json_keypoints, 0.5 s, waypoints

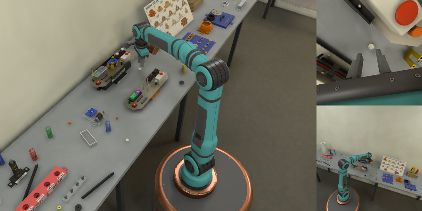R 489 -418 917, 0 1 -100, 58 -81 -1, 31. Camera 201 1031 2125, 8 -68 -73, -98 -17 6
{"arm": {"points": [488.8, -418.9, 1036.7, 473.8, -397.4, 916.9, 503.5, -439.0, 916.6]}}

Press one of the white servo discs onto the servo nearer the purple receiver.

{"arm": {"points": [495.4, -423.4, 1010.7, 484.9, -399.9, 890.8, 506.3, -446.3, 890.7]}}
